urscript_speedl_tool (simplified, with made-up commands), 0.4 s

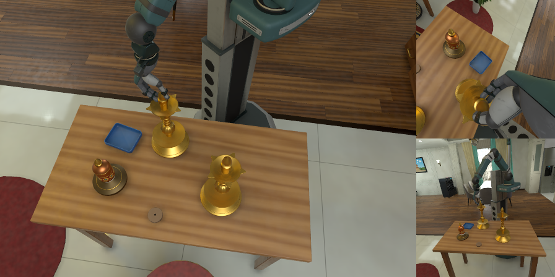R -132 740 571, 55 80 -25, -73 60 32, 31, tips 16 24 124, 21 69 125, 3 71 126. Base. Camera 1033, 2 87 49, 100 -2 0

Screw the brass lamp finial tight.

speedl(in_tool([-0.008, 0.001, 0.000, 0.00, 1.27, 1.69]), a=5)
rq_move(214)
set_thumb([0.000, 0.000, 0.000])
set_index([0.000, 0.000, 0.000])
set_middle([0.000, 0.000, 0.000])
set_base([0.000, 0.000, 0.000])
